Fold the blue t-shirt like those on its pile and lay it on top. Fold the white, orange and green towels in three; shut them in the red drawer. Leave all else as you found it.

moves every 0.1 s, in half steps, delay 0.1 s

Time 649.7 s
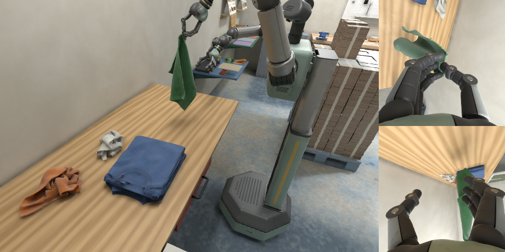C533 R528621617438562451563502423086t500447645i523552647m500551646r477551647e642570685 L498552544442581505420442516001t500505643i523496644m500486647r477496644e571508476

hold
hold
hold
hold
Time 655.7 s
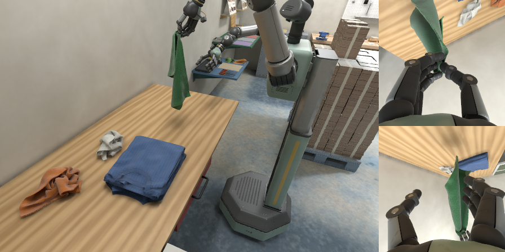C533 R528613602432555452558500418086t500447645i523552647m500551646r477551647e637568683 L493553546451587509432469433001t500505643i523496644m500486647r477496644e568509480

R504486475500502503500 L496496502517470495500
R504486475499502504500 L493498502517470495500
R503486474498502503500 L492500501518470497500
R503486474499502502500 L493498499518470497500
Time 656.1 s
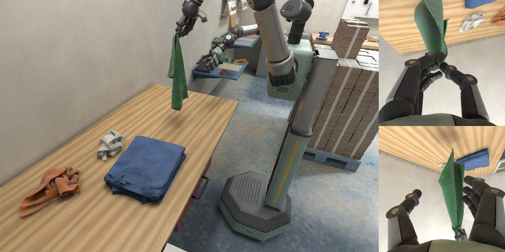C533 R528610596430553453556500417086t500447645i523552647m500551646r477551647e634567682 L491552547452587510449481416000t500504643i523496644m500486647r477496644e568509482

R503486474499502502500 L494498501517468495500e498498516
R506486474498502503500 L496498502517470495500e505494519
R507486475498502503500 L496498502517470495500
R506486474499502502500 L496498502517470495500
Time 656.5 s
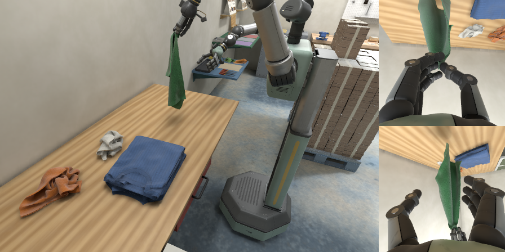C533 R529607591428552453555500416086t500447645i523552647m500551646r477551647e631565681 L489552548453588510470495405000t500504642i523496644m500486647r477496644e568509484

R502486476499502502500e483486492 L493498502517470495500
R502488476500502503500e485482490 L493498499518470497500
R503486474499502504500t500501500i500498500m500499500r500499500 L496498499518468497500e498502509
R503486474499502502500 L496500499515468497500
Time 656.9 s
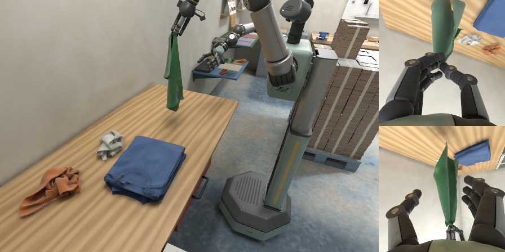C533 R529605586427550454554500416086t500447645i523552647m500551646r477551647e628562679 L487552548454588511493508401000t500504642i523496644m500486647r477496644e565510485

R502484476499502502500t500502500m500498500r500498500 L496498502515470497500
R500486477499504502500t500502500m500499500r500499500 L496498502517470498500e495500509
R502488476t500507500i500497500m500497500r500497500 L494498501515468497500e504496511
R502486476500502503500t500502500i500498500 L497498500515468497500
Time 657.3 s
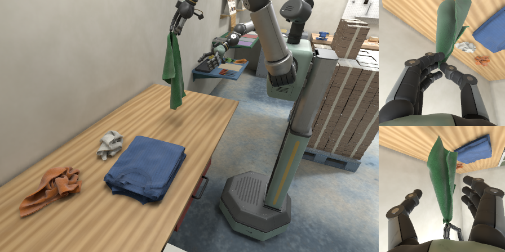C533 R529602581425549455552500414083t500449645i523550647m500550646r477550647e624559677 L486552549454588510517520403000t500504642i523496644m500486647r477496644e565510487

R502486476t500502500i500498500 L497498500518468497500
R500486477499502502500t500498500 L496498502518470497500
R500486477t500501500i500497500m500497500r500497500 L496498502515470497500
R500486477499502502500t500502500 L497498500515468497500e500500516
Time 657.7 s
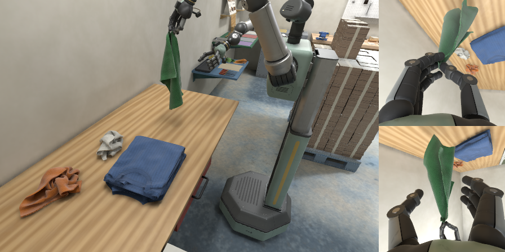C533 R528599576424548455551500414079t500451645i523548647m500548646r477548647e620556674 L484552550454588511540531414000t500504642i523496644m500486647r477496644e564510488

R500486477t500500499i500499500m500499500r500499500 L497498500515468497500e507496513
R502486476500502500500t500502500i500498500m500498500r500498500 L499498502517470498500
R500486477500504500500t500503500i500497500m500497500r500497500 L499498502515472497500
Rt500500501i500499500m500498500r500499500 L498500499510482497500
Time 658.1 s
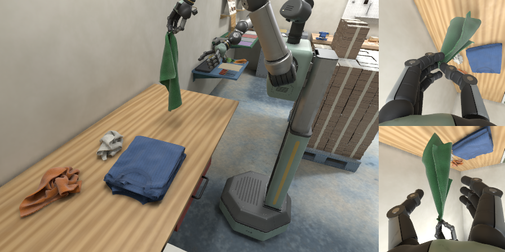C533 R528596571423547456549500413076t500452645i523546647m500546646r477546647e616553671 L483552550454588511560540430000t500504642i523496644m500486647r477496644e564510489

R501496496t500501500i500499500r500499500
Rt500507500i500496500m500496500r500496500 L503498500
Rt500500499i500499500m500499500r500499500
Rt500500499i500501500m500501500r500501500
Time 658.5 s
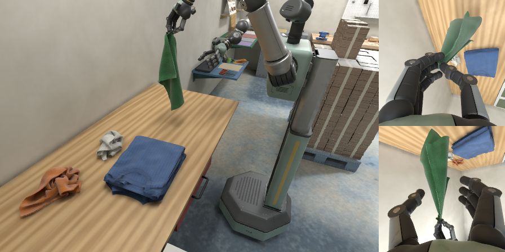C533 R528596570423547457549500413069t500456645i523543647m500543646r477543647e615551669 L482553550454588511564541435000t500504642i523496644m500486647r477496644e564511490

Rt500498500i500502500r500502500
hold
R500498500
hold
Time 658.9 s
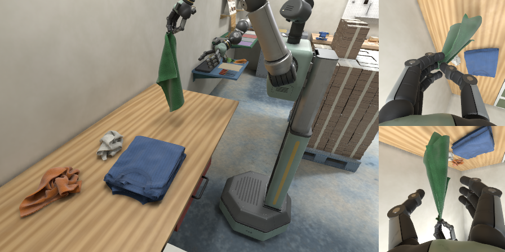C533 R528596570423547457549500413072t500454645i523544647m500544646r477544647e615551669 L483552550454588511563541434000t500504642i523496644m500486647r477496644e564511490

hold
hold
hold
hold
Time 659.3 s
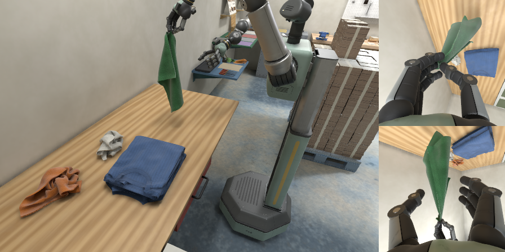C533 R528596570423547457549500413072t500454645i523544647m500544646r477544647e615551669 L483552550454588511563541434000t500504642i523496644m500486647r477496644e564511490

hold
hold
hold
hold
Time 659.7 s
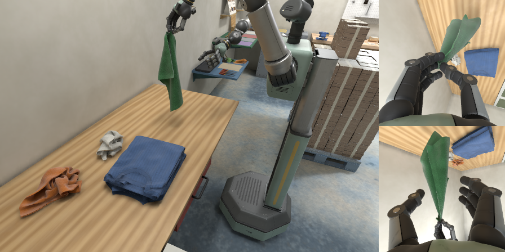C533 R528596570423547457549500413072t500454645i523544647m500544646r477544647e615551669 L483552550454588511563541434000t500504642i523496644m500486647r477496644e564511490

hold
hold
hold
hold
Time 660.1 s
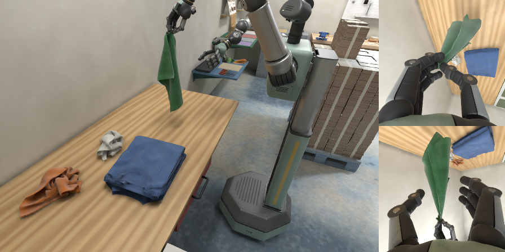C533 R528596570423547457549500413072t500454645i523544647m500544646r477544647e615551669 L483552550454588511563541434000t500504642i523496644m500486647r477496644e564511490

hold
hold
hold
hold
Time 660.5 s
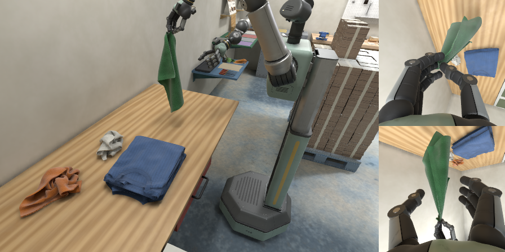C533 R528596570423547457549500413072t500454645i523544647m500544646r477544647e615551669 L483552550454588511563541434000t500504642i523496644m500486647r477496644e564511490

hold
hold
hold
hold
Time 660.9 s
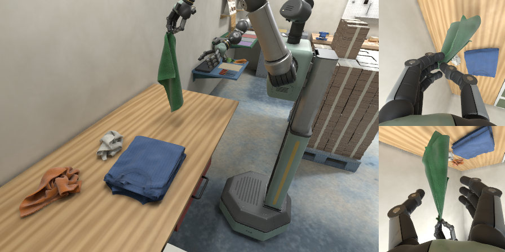C533 R528596570423547457549500413072t500454645i523544647m500544646r477544647e615551669 L483552550454588511563541434000t500504642i523496644m500486647r477496644e564511490

hold
hold
hold
hold
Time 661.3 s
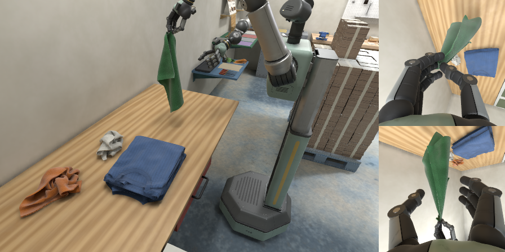C533 R528596570423547457549500413072t500454645i523544647m500544646r477544647e615551669 L483552550454588511563541434000t500504642i523496644m500486647r477496644e564511490

hold
hold
hold
hold
